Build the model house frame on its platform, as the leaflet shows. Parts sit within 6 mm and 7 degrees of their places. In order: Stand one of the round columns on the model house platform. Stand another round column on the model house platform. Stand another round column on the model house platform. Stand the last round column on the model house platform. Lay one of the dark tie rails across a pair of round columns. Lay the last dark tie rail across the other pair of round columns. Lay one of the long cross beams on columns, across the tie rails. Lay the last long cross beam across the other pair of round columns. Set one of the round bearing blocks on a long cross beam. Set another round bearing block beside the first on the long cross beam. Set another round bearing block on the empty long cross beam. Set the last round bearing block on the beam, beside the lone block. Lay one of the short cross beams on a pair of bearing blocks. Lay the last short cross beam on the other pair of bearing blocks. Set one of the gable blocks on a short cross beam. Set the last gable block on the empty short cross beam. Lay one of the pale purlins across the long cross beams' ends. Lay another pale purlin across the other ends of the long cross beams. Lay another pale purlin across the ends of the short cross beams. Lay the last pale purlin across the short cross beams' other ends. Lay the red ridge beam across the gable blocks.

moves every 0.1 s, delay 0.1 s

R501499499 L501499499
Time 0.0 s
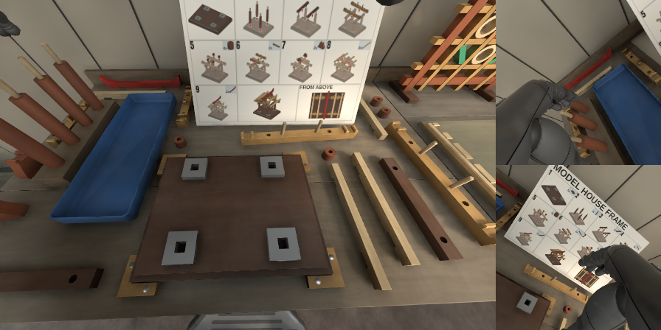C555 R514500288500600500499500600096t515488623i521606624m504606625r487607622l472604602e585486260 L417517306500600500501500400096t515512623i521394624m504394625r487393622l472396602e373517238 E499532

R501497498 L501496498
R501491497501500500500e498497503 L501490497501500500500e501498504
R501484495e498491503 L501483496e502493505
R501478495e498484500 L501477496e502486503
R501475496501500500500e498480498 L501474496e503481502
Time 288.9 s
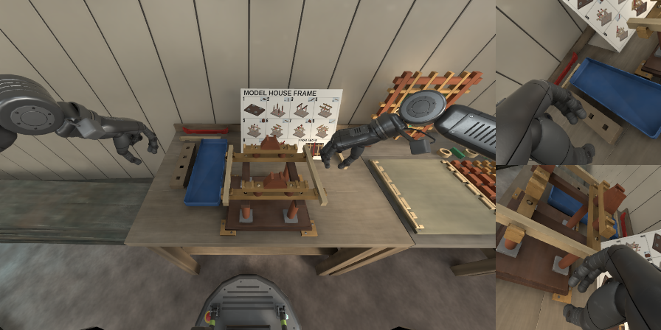C548 R568597335499600500404499527023t515528625i524566626m507566625r490540566l478539560e630547264 L428580331500600499458500409034t515478624i523429625m507429625r490460566l478461559e365547253 E500545

R519543507500503499500
R519531505
R515517503
R508507501501501500500
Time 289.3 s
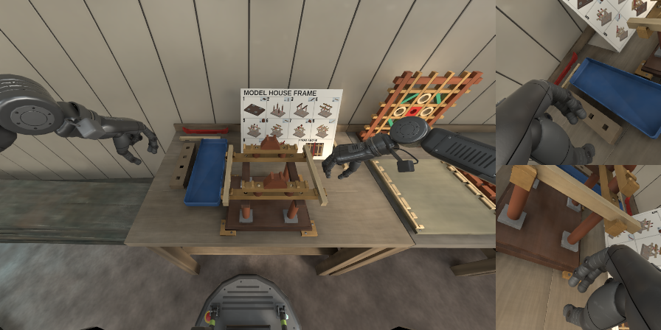C548 R576612337500600500405500531023t515528625i524566626m507566625r490540566l478539560e631552263 L428580331500600499458499409034t515478624i523429625m507429625r490460566l478461559e365547252 E500545

R502501500
hold
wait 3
R499499500
R498498500
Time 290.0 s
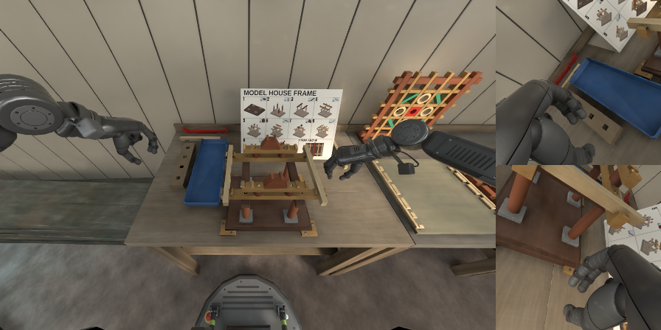C548 R577613338500600501405499532023t515528625i524566626m507566625r490540566l478539560e631553263 L428580331500600499458499409034t515478624i523429625m507429625r490460566l478461559e365547252 E500545

hold
hold
hold
B500499501
B500493508
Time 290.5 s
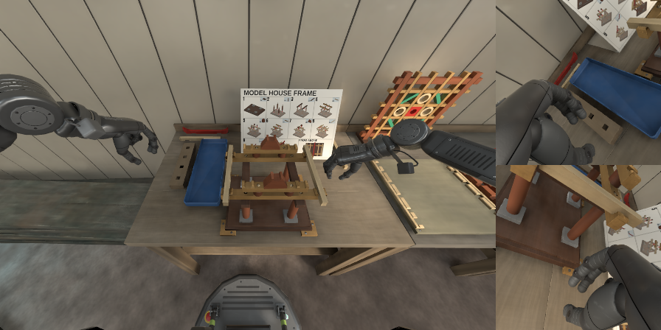C548 R577613338500600501405499532023t515528625i524566626m507566625r490540566l478539560e631553263 L428580331500600499458499409034t515478624i523429625m507429625r490460566l478461559e365547252 E500545

B500482522
B499468538
B500456553
B500446564
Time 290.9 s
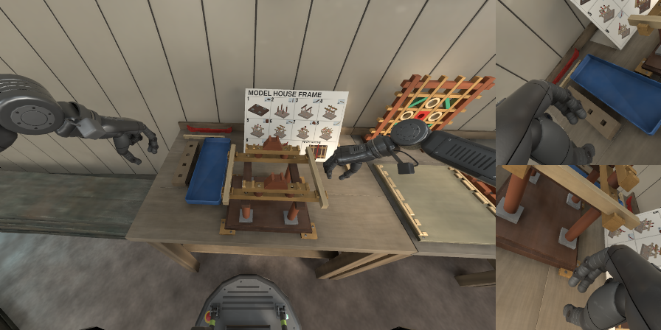C548 R578613338500600501405500531023t515528625i524566626m507566625r490540566l478539560e633553263 L428581331501600499458500409034t515478624i523429625m507429625r490460566l478461559e367546253 E500545

B501441571
B501439573
L498500501500500500500 B501440572
L498501501 B501444567
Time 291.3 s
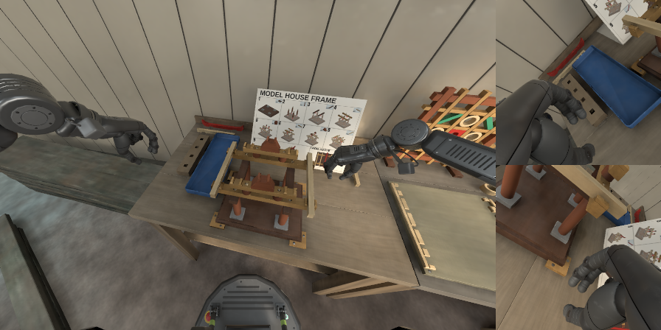C548 R577613338499600501405499532023t515528625i524566626m507566625r490540566l478539560e630553264 L428580331500600500458500409034t515478624i523429625m507429625r490460566l478461559e365547253 E500545

B501452558
B500464544
B500476530
B500488514
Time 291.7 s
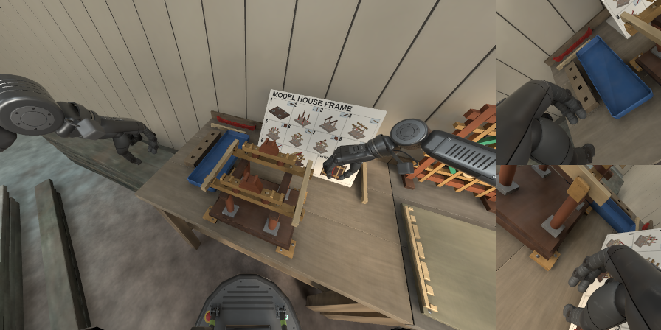C548 R576613338499600501405499532023t515528625i524566626m507566625r490540566l478539560e629553263 L427580331499600500458500409034t515478624i523429625m507429625r490460566l478461559e363547252 E500545

hold
hold
hold
R502500499
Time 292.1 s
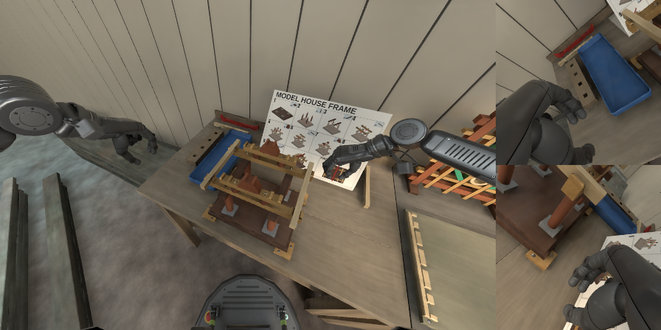C548 R577613338500600501405500531023t515528625i524566626m507566625r490540566l478539560e631553263 L427580331500600499458500409034t515478624i523429625m507429625r490460566l478461559e365547252 E500545

hold
hold
hold
hold
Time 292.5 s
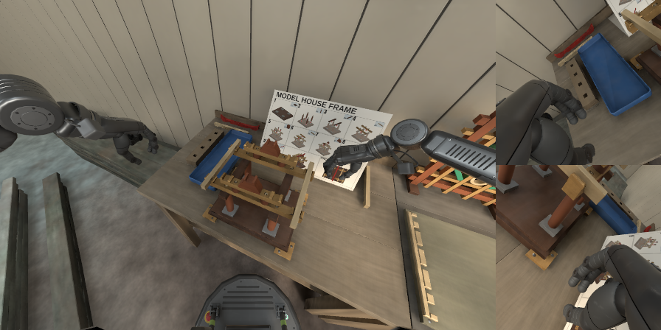C548 R577613338500600501405499532023t515528625i524566626m507566625r490540566l478539560e631553263 L428580331500600500458500409034t515478624i523429625m507429625r490460566l478461559e365547252 E500545

R510501499
R523504499500501500500
R538507496500503500500
R546508494500504500500
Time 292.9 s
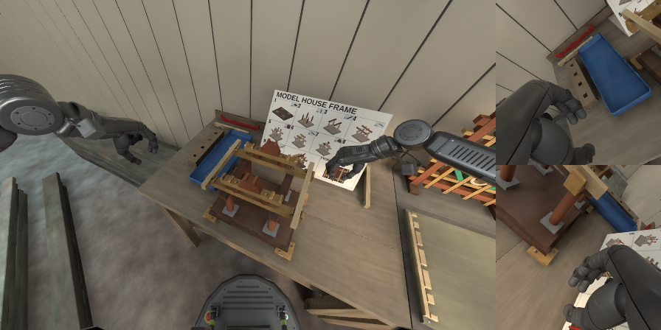C548 R581614338500600501405500532023t515528625i524566626m507566625r490540566l478539560e632553262 L428580331500600500458500409034t515478624i523429625m507429625r490460566l478461559e365547252 E500545

R552509491500504500500
R553511491500504500500
R552513491499504499500
R550515493499504499500
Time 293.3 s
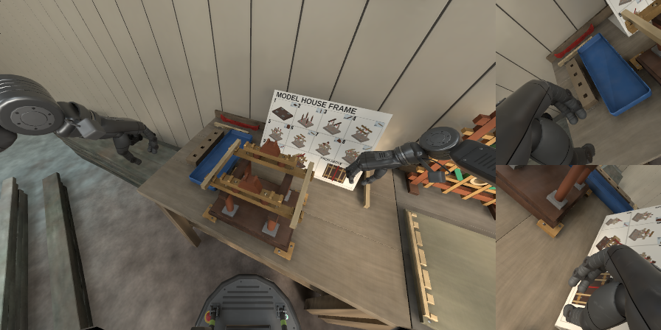C548 R600618335499600501407499537023t515528625i524566626m507566625r490540566l478539560e634554254 L428580331500600500458500409034t515478624i523429625m507429625r490460566l478461559e365547253 E500545

R548516497500504499500
R543515502500504500500e498502506
R531509511500503500500
R518503519
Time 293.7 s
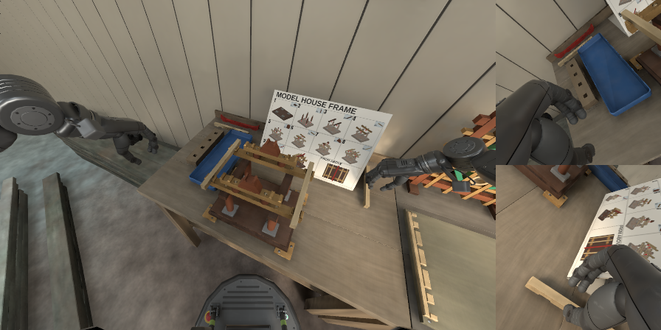C548 R619624334500600500409500542023t515528625i524566626m507566625r490540566l478539560e634556253 L428580331500600500458500409034t515478624i523429625m507429625r490460566l478461559e365547253 E500545

R503500525500501499500
R495500527
R493505519
R496510510
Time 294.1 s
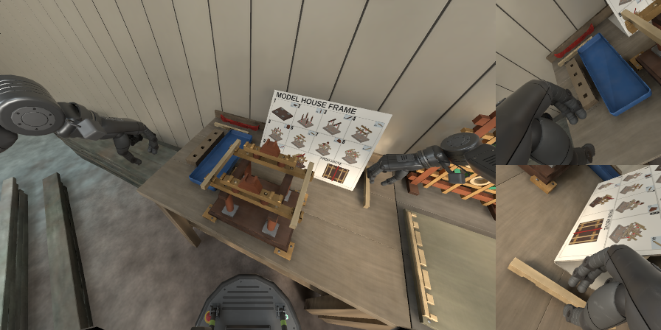C548 R623625342500600500410500544023t515528625i524566626m507566625r490540566l478539560e630558263 L428580331500600500458500409034t515478624i523429625m507429625r490460566l478461559e365547252 E500545

R498508502
hold
hold
R500499499
